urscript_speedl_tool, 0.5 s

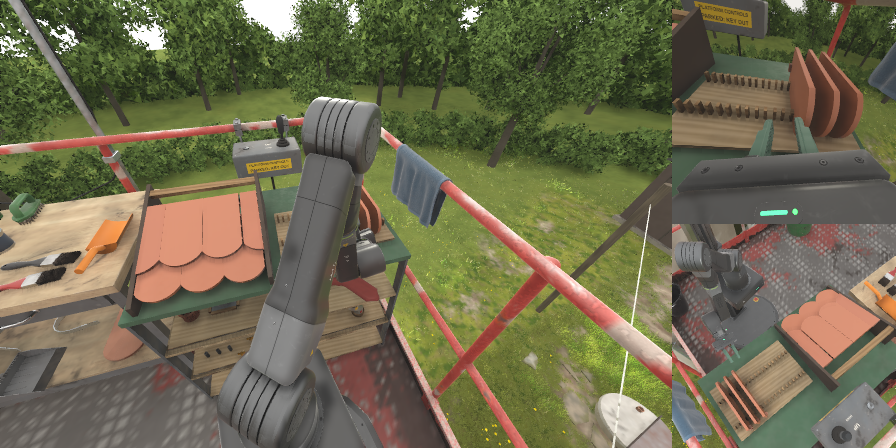R 47 576 624, -19 38 91, 93 -23 29, 30. Base. Camera 693, 0 65 76, 100 0 0

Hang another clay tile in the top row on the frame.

speedl(in_tool([-0.031, 0.080, 0.007, 0.13, 0.01, 0.39]), a=5)
rq_move(186)
set_base([0.000, 0.000, 0.000])
